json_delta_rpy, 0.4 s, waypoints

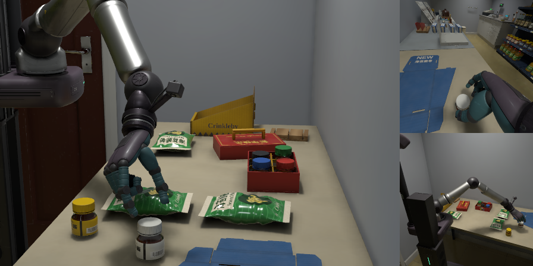R 399 -665 99, 38 -32 -87, -64 -77 0, 41, tips 15 8 125, 15 85 126, 6 44 74, -10 40 66, -21 39 59. Base. Camera 472 -1602 458, 2 97 -24, 100 -2 0

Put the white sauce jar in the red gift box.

{"arm": {"position": {"x": 0.4, "y": -3.7, "z": -28.2}, "rotation": {"roll": 0.1, "pitch": -0.4, "yaw": 0.0}, "grip": 0.36, "thumb": {"thumb_x": 0.0, "thumb_y": 4.0, "thumb_z": 0.0}, "index": {"index_x": 0.0, "index_y": -5.8, "index_z": 0.0}, "middle": {"middle_x": 0.0, "middle_y": 0.0, "middle_z": -0.4}, "ring": {"ring_x": 0.0, "ring_y": 0.1, "ring_z": 0.2}, "little": {"little_x": -0.5, "little_y": 0.0, "little_z": 0.1}}, "base": {"forward": 0.0, "left": -0.2, "turn_left": 0.0}}
